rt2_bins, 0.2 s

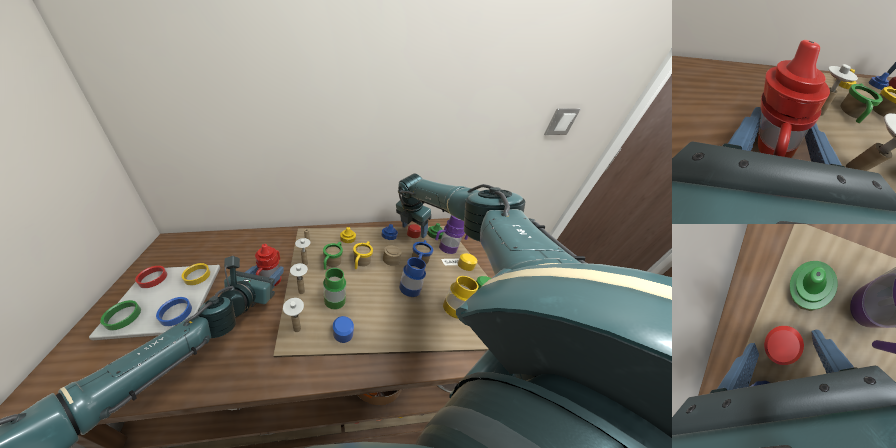R 496 -678 855, 2 -37 -93, -100 -4 -1, 73. L 593 -157 865, 63 -71 -30, -75 -66 -1, 56. Base. Head -35 34. Camera 102 -51 1335, 68 -47 -56, -57 -82 0

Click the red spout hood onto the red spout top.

0 128 128 126 128 128 128 85 128 128 128 128 128 128 146 128 128 128 128 128
